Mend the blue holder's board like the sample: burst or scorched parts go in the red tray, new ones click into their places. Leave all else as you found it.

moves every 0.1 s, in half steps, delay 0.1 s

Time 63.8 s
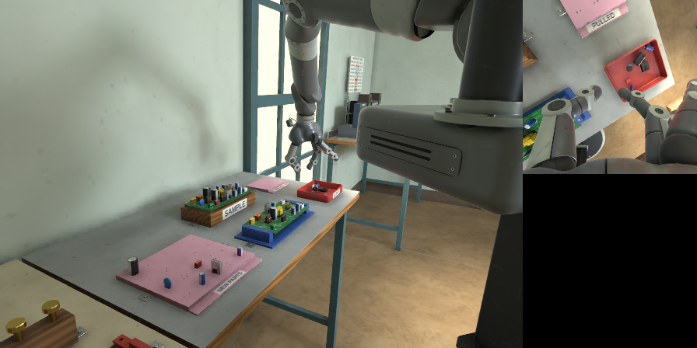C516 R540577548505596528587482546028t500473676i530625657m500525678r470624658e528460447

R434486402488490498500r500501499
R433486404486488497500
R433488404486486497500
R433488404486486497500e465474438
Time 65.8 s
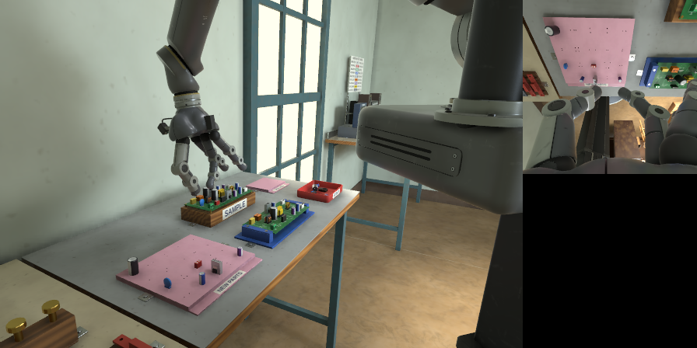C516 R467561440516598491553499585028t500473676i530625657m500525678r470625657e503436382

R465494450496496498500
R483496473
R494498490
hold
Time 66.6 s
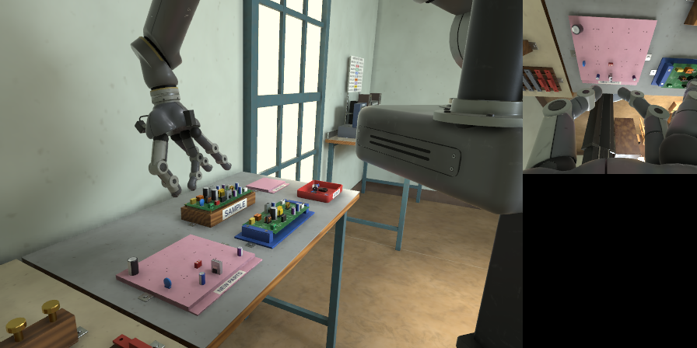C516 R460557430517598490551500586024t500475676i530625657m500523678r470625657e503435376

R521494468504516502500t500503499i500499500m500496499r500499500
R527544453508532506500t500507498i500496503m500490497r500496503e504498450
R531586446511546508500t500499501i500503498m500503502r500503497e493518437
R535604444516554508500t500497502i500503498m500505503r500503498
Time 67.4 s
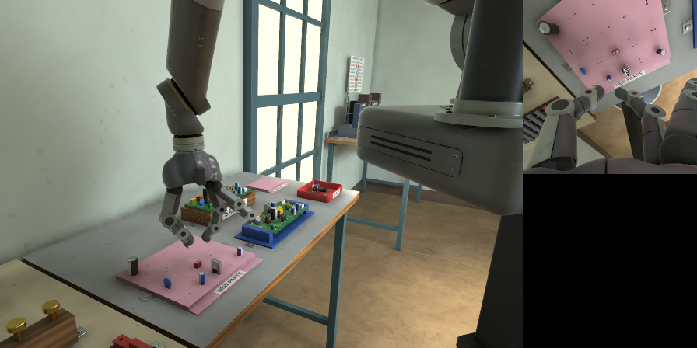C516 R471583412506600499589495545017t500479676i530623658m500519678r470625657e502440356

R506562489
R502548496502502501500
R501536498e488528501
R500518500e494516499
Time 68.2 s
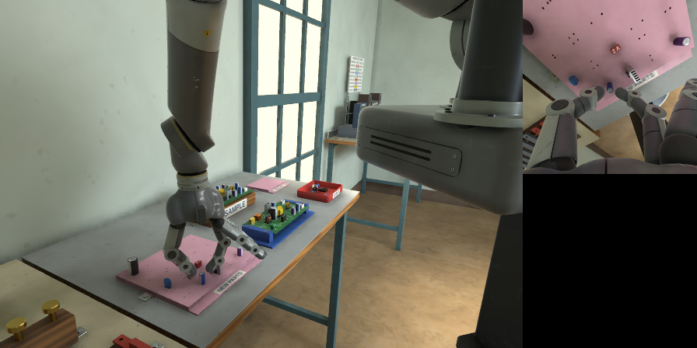C516 R472597410505600502592495538018t500478676i530623658m500519678r470625657e498451353

R500506500
R500514500
R502516501
R502514501
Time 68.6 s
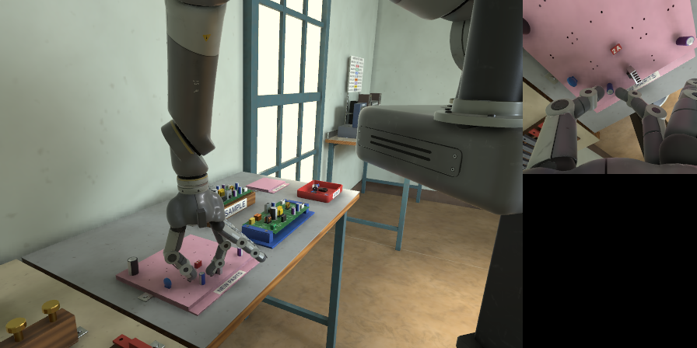C516 R472599410505600502592495538018t500478676i530623658m500519678r470625657e497452354

R500508500
R500502500
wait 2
Rt500505500m500495500
hold
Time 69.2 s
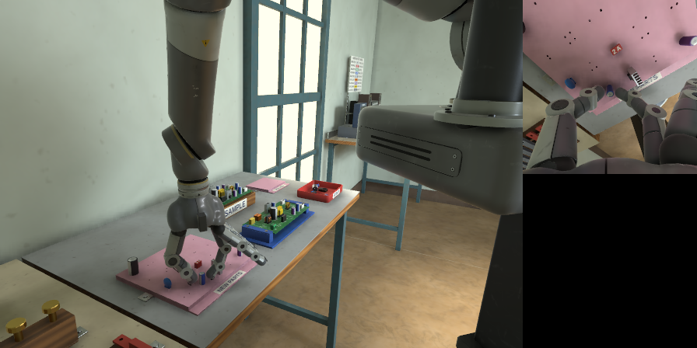C516 R472601410505600502592495538018t500478676i530623658m500519678r470625657e497454354

Rt500505500
Rt500505500m500495500
Rt500505498i500501499m500492497r500499501
Rt500513494i500498502m500479490r500495504
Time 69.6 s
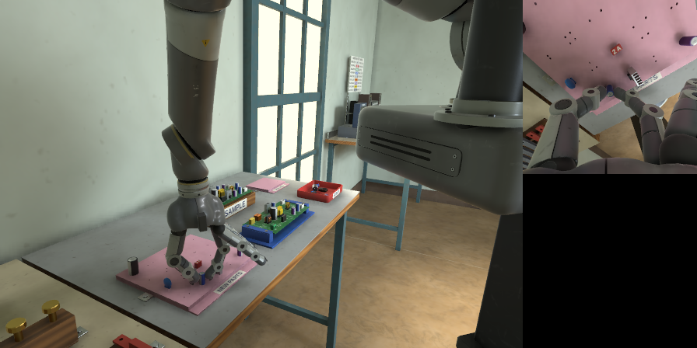C516 R472601410505600502592495538010t500483676i530623658m500516678r470625657e497454354

Rt500521489i500494505m500467482r500493506
Rt500523488i500491507m500465480r500493506
Ri500491507m500465480r500492506
Rt500522489i500494504r500492506
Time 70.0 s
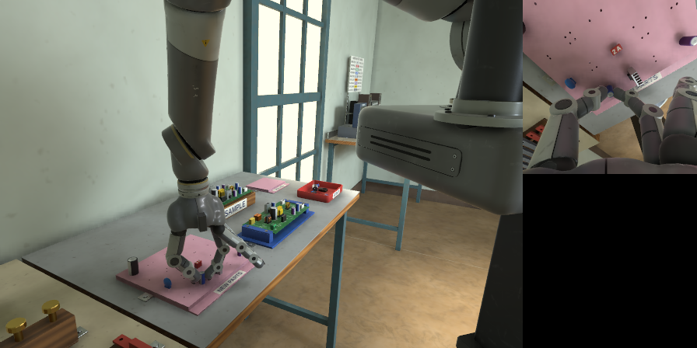C516 R472601410505600502592495538006t500485675i530614666m500514677r470618663e497454354

Ri500497502r500492506
Rr500492505
Rr500492505
hold
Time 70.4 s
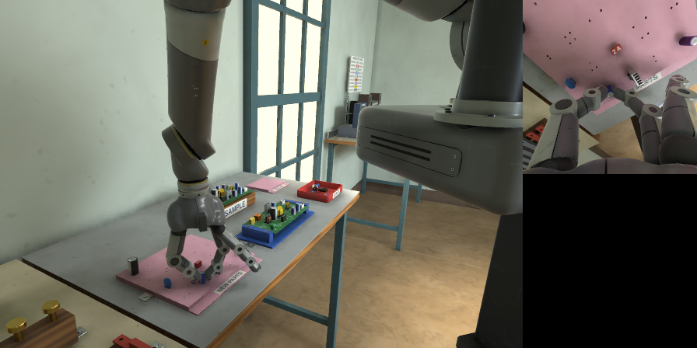C516 R472601410505600502592495538006t500485675i530606672m500514677r470607670e497454354

Ri500502498r500494503
hold
hold
R500494500r500496502
R500484500
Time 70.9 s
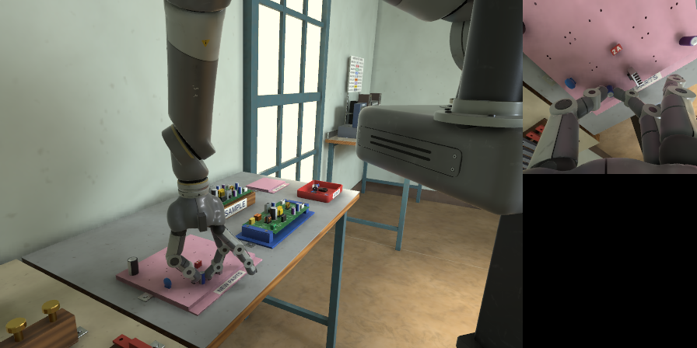C516 R472601410505600502592495538006t500485675i530602674m500514677r470600674e497454354

R500464500r500496502
R504448505500498500500
R514438521500494500500
R524442544498488499500
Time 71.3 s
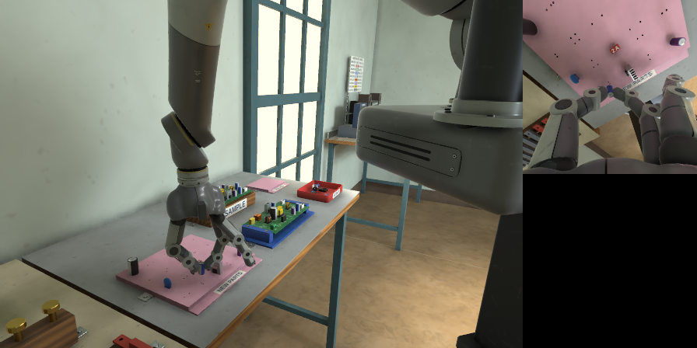C516 R473593410504600502592495538006t500485675i530602674m500514677r470597676e499448353

R537462572498478499500
R550482594500470500500
R556494604500462500500e501482591
R558496608500456500500
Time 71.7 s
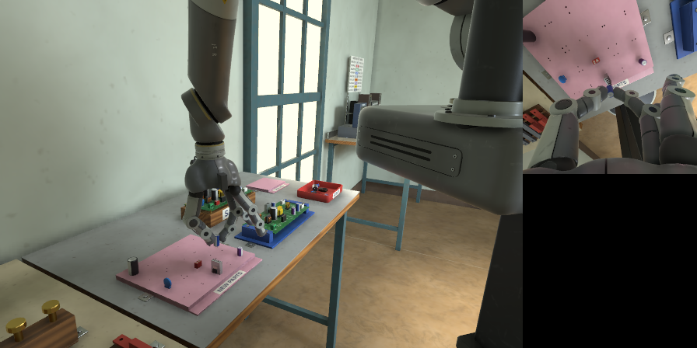C516 R480584425504600502585495553006t500485675i530602674m500514677r470596676e502439365

R558496608501452498500
R556496607500450500500
R556496607500448500500
R557496605500446500500
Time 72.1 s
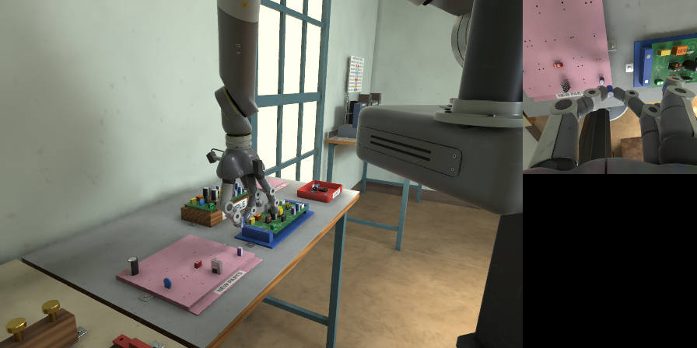C516 R493584449503600504560495579006t500485675i530602674m500514677r470596676e505435389

R557494605500444500500
R557496605500446500500
R556496607500448500500
R556496607500448500500
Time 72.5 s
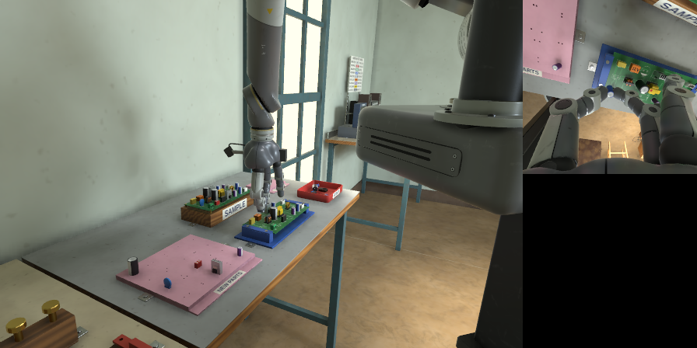C516 R504583469502600504527495596006t500485675i530602674m500514677r470596676e514434412

R556496607501450503500
R559496606501454503500e555514579
R557496605500460500500e551522570
R553500601500464500500e550528567
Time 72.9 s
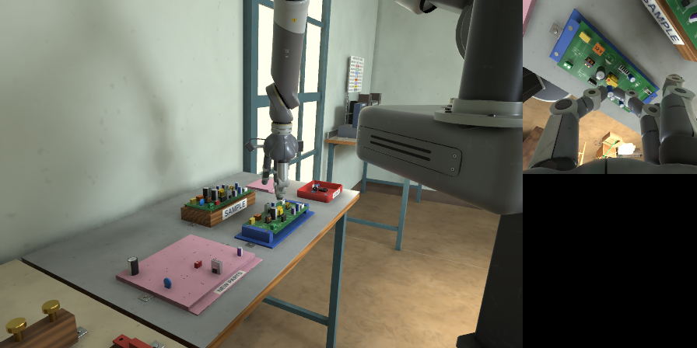C516 R517582493499600504488496599006t500485675i530602674m500514677r470596676e526436432

R544516584502474501500
R533532561502482501500
R515540531
R505540512
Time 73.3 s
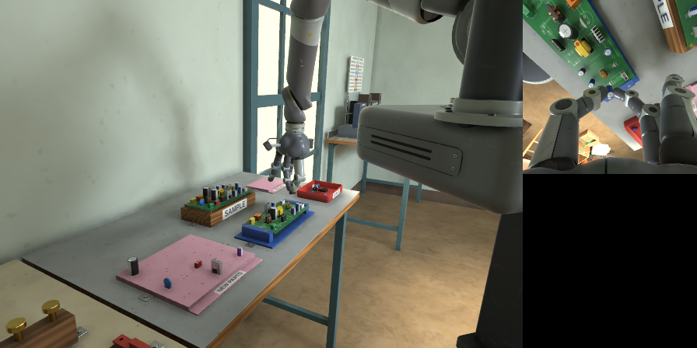C516 R529586514498600503463496593006t500485675i530602674m500514677r470596676e535444445

R500536500
R499530497502500501500
R500518500
hold
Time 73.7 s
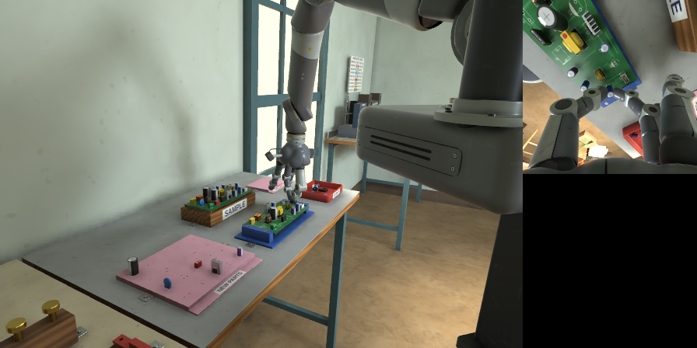C516 R529593516498600504462496592006t500485675i530602674m500514677r470596676e536450448

hold
R501500498
hold
hold
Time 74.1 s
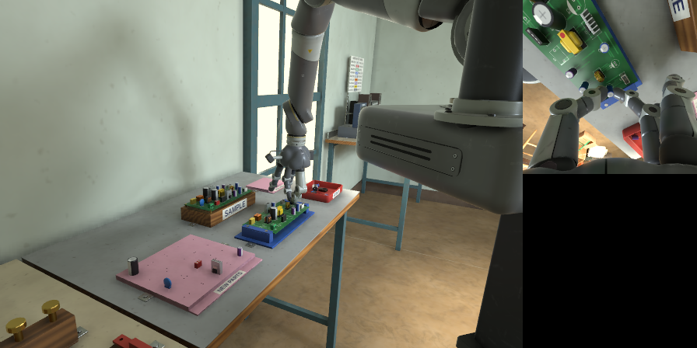C516 R529595516498600504462495592006t500485675i530602674m500514677r470596676e536451449

hold
R500502500
R500504500
R500506500
R501508498
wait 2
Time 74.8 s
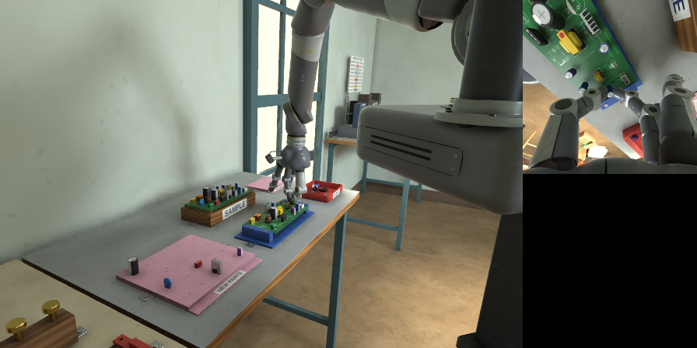C516 R529595516498600504462495592006t500485675i530602674m500514677r470596676e536451449

R500504500
R502502501
R502500501
R503498499
hold
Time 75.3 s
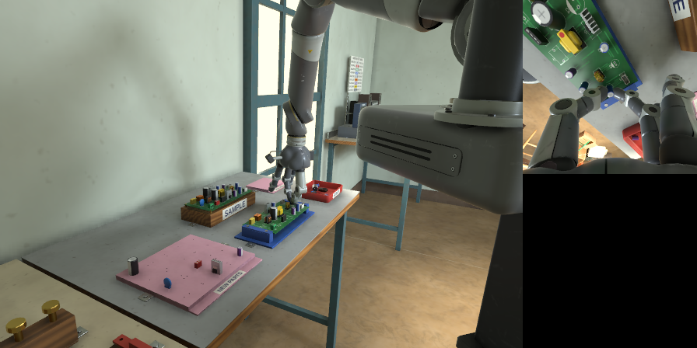C516 R529595516498600504462495592006t500485675i530602674m500514677r470596676e536451449

R500500500
R500502500
R500504500t500521490i500506496m500464480r500498500
R500506500
R500508500
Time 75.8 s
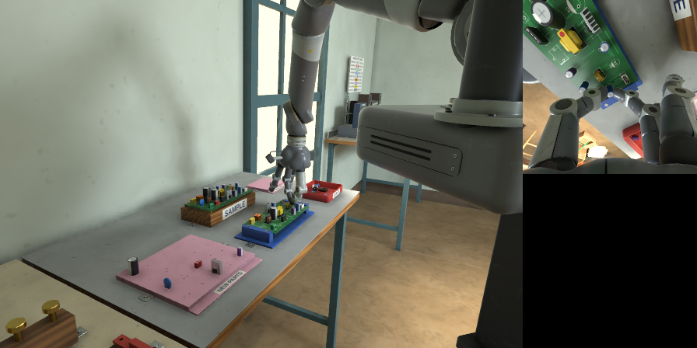C516 R530595516498600504462495592006t500485675i530602674m500514677r470595676e536451449

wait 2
R500504500
R500500500
R500500500
R500498500
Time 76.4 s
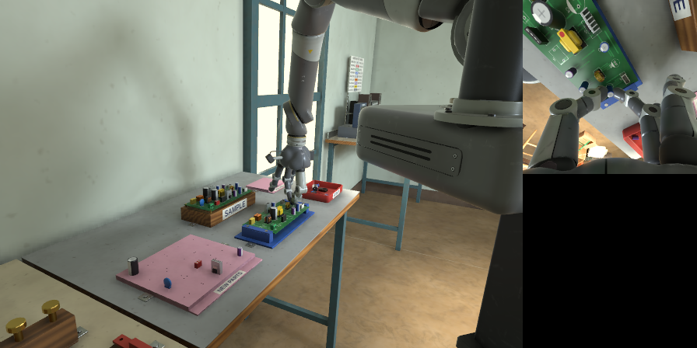C516 R529595516498600504462495592006t500485675i530603674m500514677r470594676e536451449

hold
hold
R500502500
R500504500
R500506500
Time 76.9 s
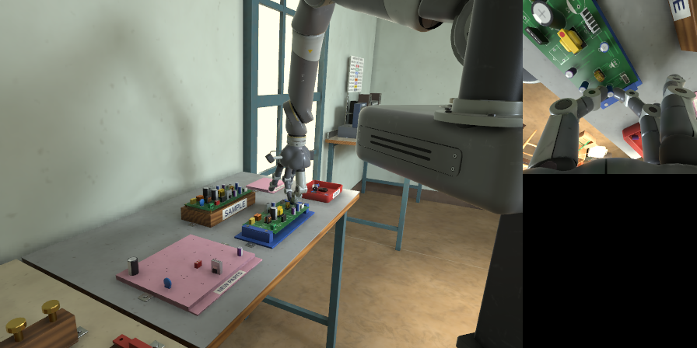C516 R529595516498600504462495592006t500485675i530603674m500514677r470594676e536451449

R500508500
hold
hold
R498504499
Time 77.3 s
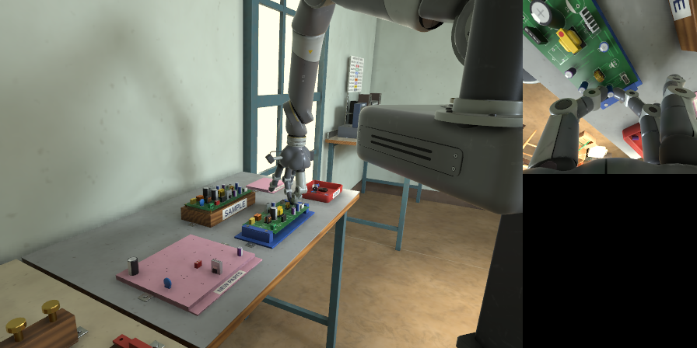C516 R529595516498600504462495592006t500485675i530603674m500514677r470594676e536451449

R498502499
R498498499
R500496500
hold
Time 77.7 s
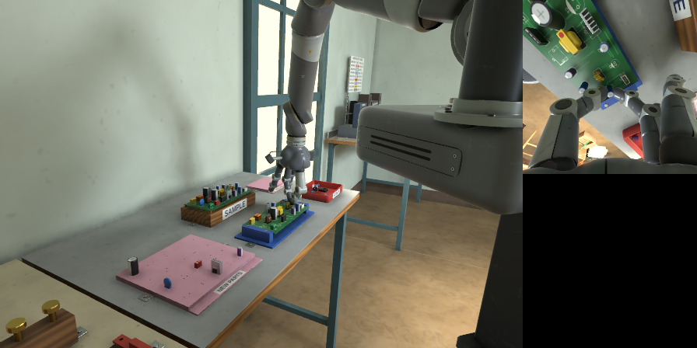C516 R529595516498600504462495592006t500485675i530603674m500514677r470594676e536451449

hold
R500498500
hold
hold
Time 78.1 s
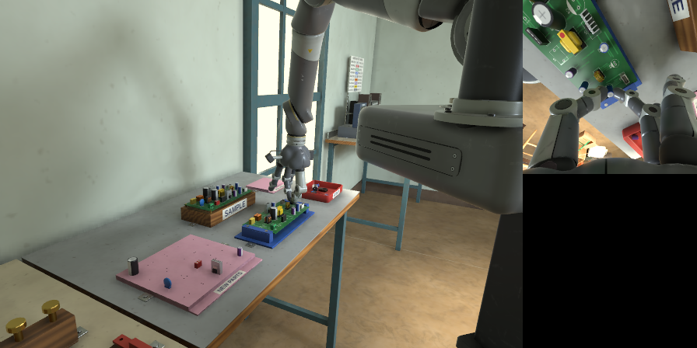C516 R529594516498600504462495592006t500485675i530603674m500514677r470594676e536450449

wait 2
R501502498
R501504498
R500506500
R500506500
